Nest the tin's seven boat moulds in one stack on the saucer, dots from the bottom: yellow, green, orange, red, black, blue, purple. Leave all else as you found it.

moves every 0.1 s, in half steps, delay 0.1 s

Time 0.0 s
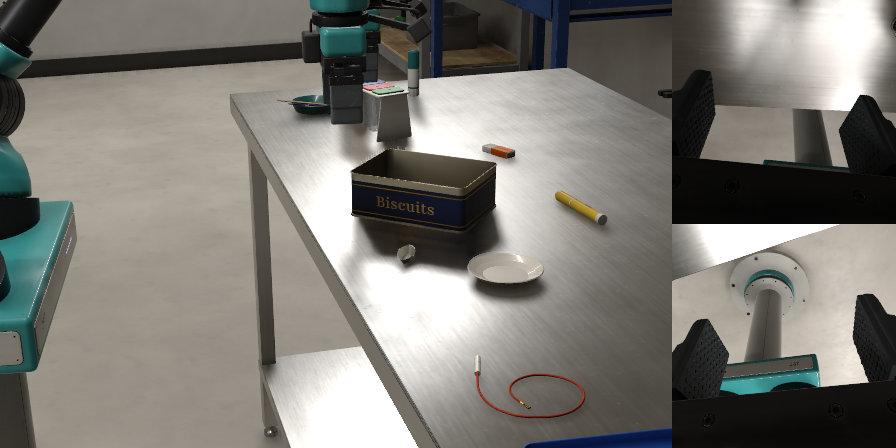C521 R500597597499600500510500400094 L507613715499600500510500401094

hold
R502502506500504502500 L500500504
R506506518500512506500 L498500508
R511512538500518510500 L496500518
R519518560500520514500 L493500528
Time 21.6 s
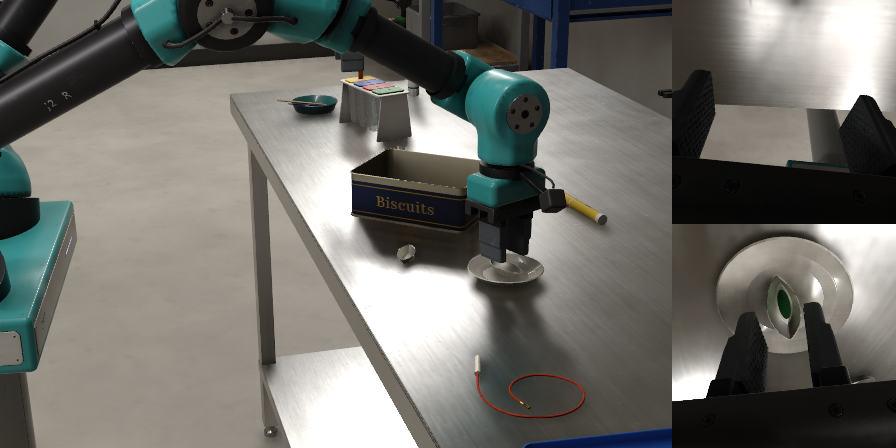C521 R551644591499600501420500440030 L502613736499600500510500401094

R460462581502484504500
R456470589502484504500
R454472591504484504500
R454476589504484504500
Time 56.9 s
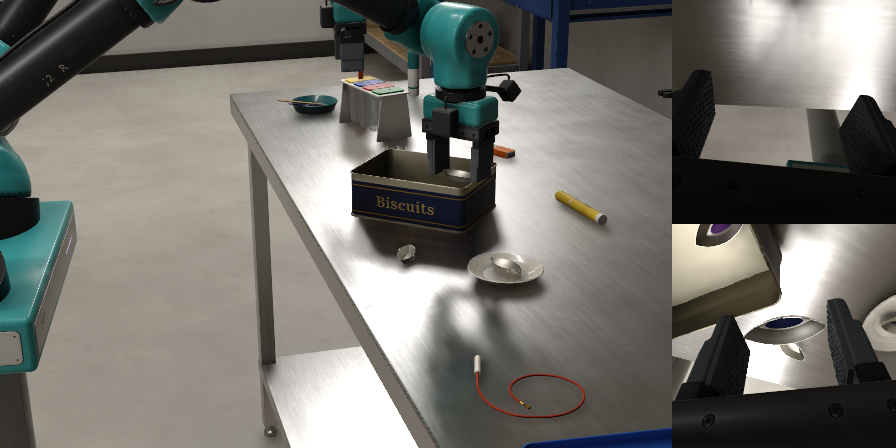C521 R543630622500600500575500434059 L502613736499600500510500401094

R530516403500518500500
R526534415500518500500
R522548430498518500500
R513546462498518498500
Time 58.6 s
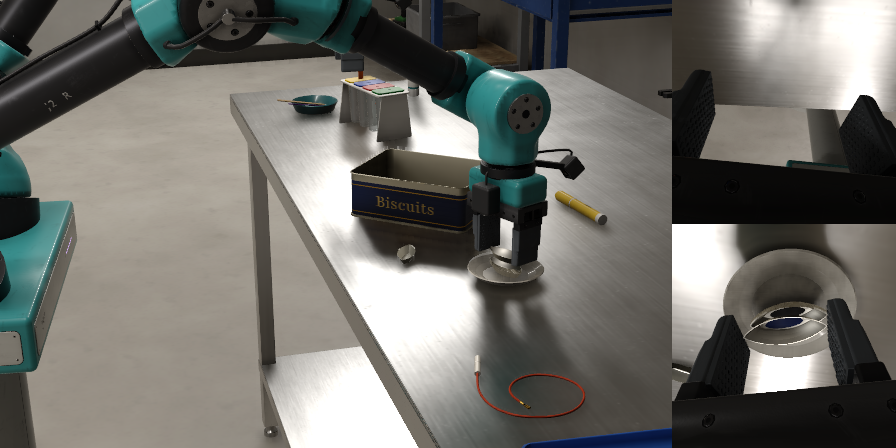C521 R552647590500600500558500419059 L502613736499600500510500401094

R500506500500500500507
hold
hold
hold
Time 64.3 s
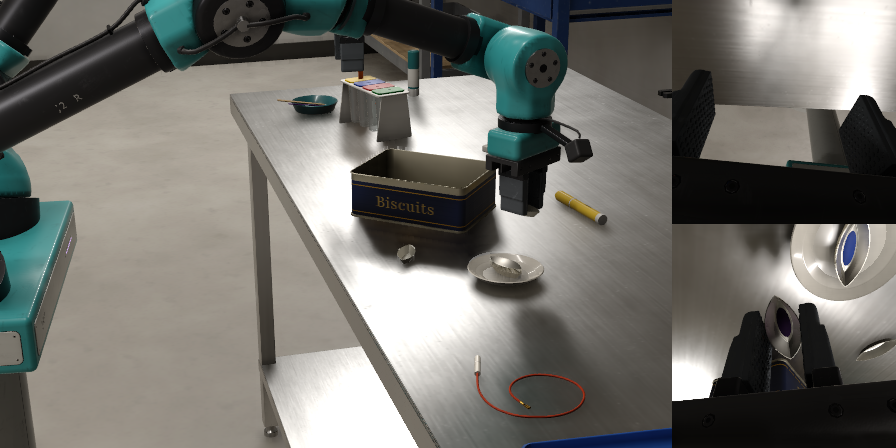C521 R561637599500600501425500433024 L502613736499600500510500401094

R511528472498520500500
R504516490500512500500
hold
R500500500
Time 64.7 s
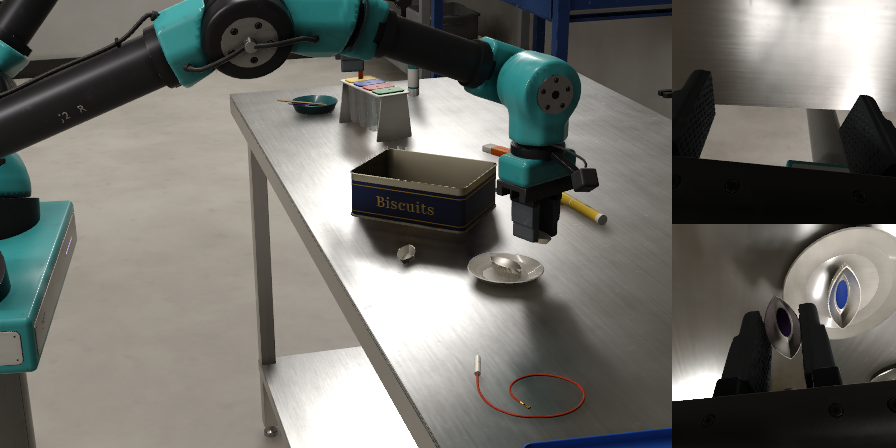C521 R562641595500600500419500441024 L502613736499600500510500401094

hold
R498500500
R488502496
R476506487
R461510477
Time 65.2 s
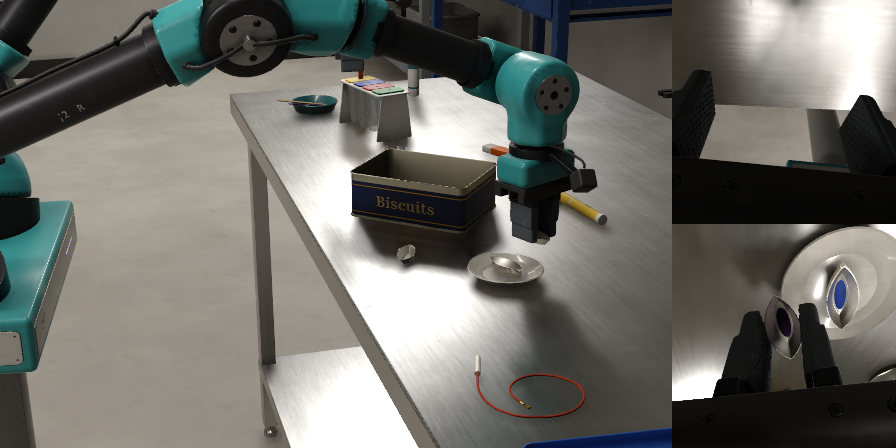C521 R561641595500600500419500441024 L502613736499600500510500401094

R451516473
R461520477
R478524487
R492520496
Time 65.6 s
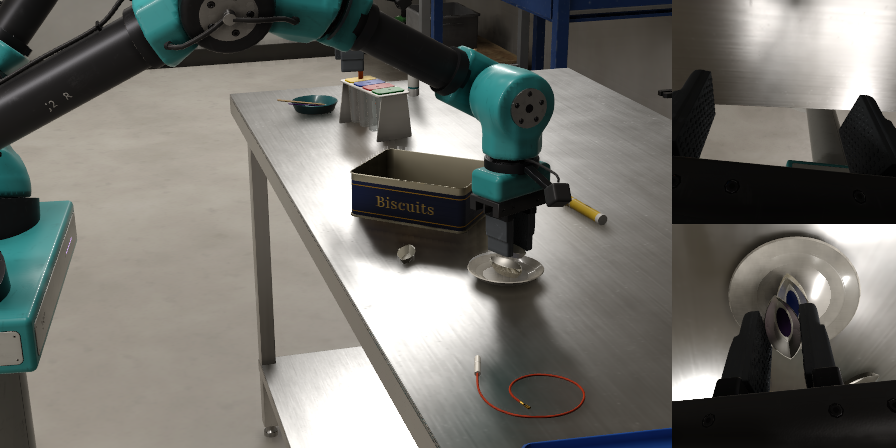C521 R553644590501600500419501441024 L502613736499600500510500401094

R500514500500502500510
R500508500500502500506
hold
hold
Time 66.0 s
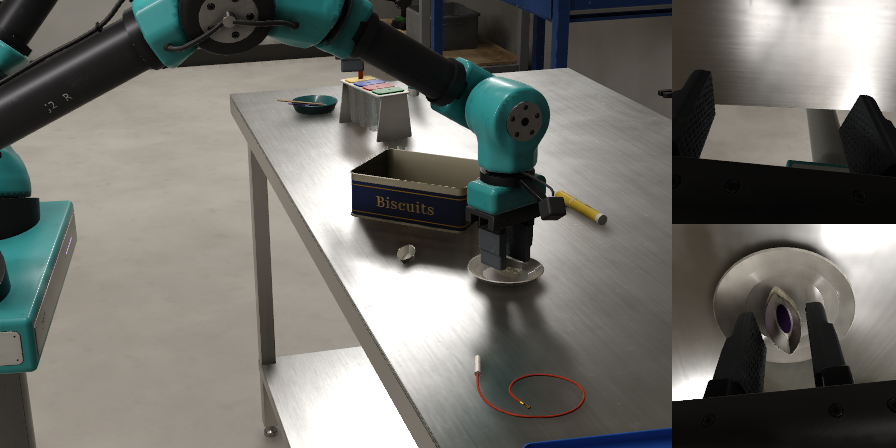C521 R552648589500600500419500442033 L502613736499600500510500401094

hold
hold
R500488502
R498474502
R486454500
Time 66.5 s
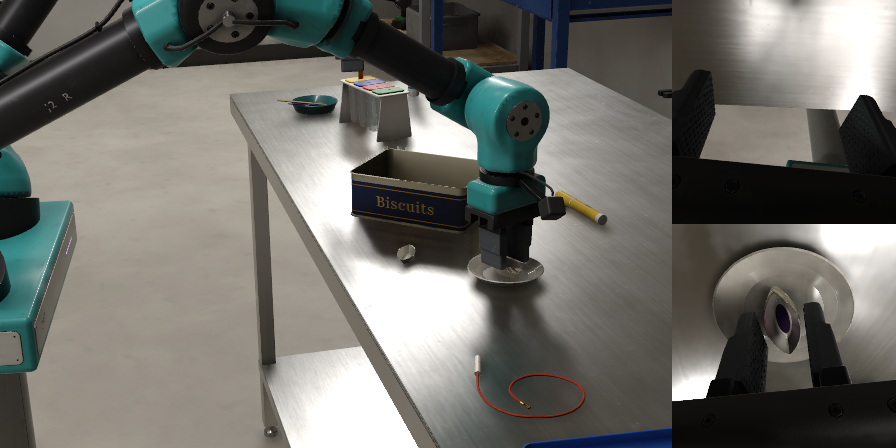C521 R552646590500600500419500442030 L502613736499600500510500401094

R470440499500500500530
R456426499
R446426497
R446430497
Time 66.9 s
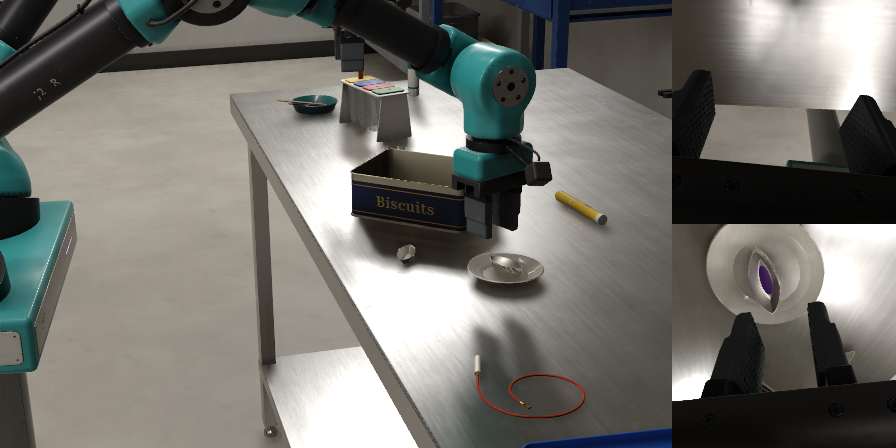C521 R545632589501600500419501442044 L502613736499600500510500401094

R448438499
R462456499
R476474499
R490490500
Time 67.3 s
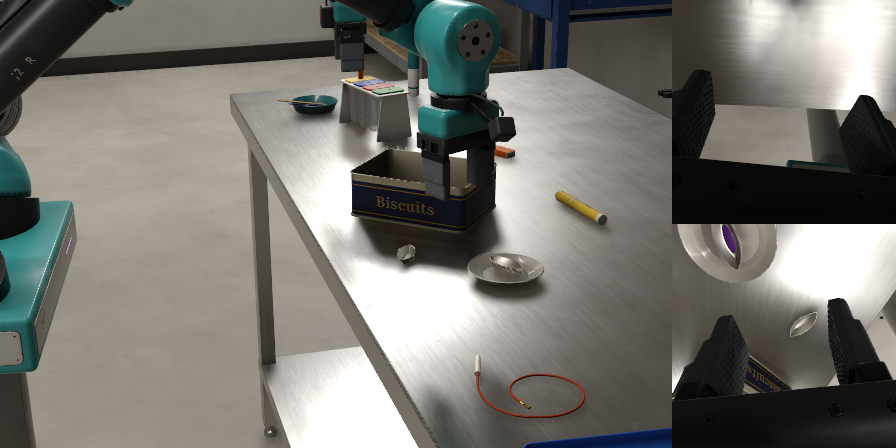C521 R535621589501600500419501442060 L502613736499600500510500401094

hold
hold
hold
hold
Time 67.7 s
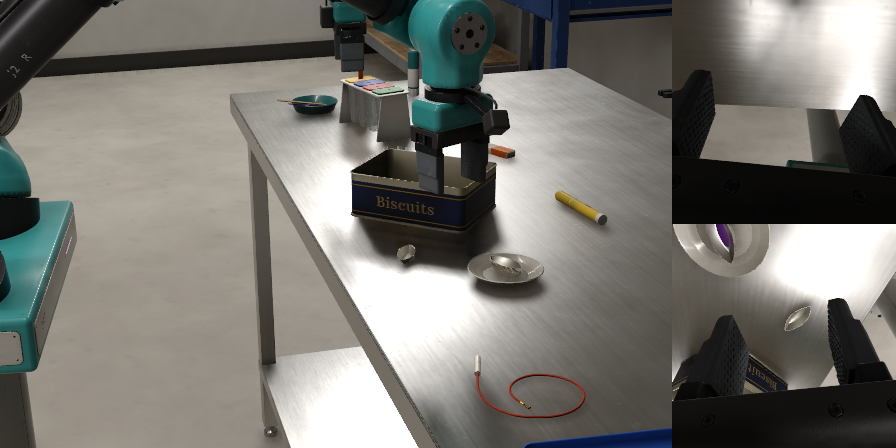C521 R534620589500600500419500442060 L502613736499600500510500401094

hold
hold
hold
hold
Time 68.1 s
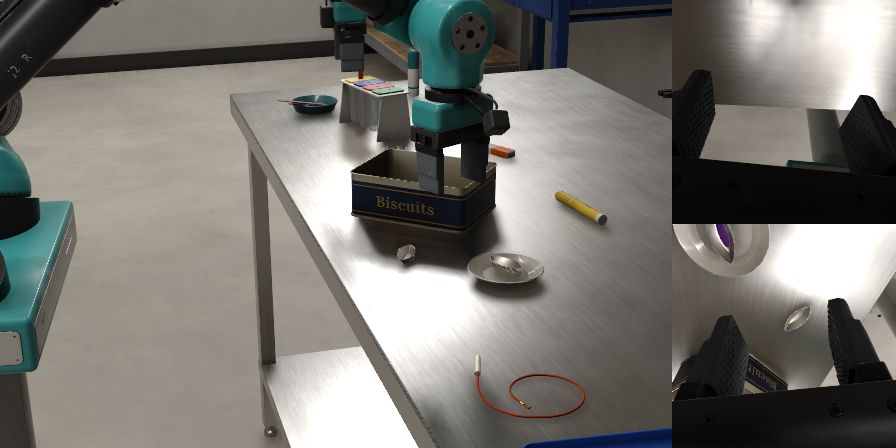C521 R534620589500600500419500442060 L502613736499600500510500401094

hold
hold
hold
hold
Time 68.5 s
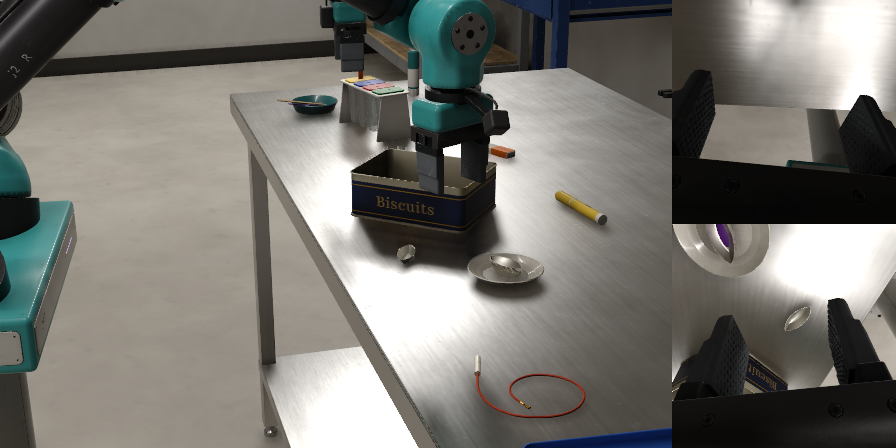C521 R534620589500600500419500442060 L502613736499600500510500401094

done
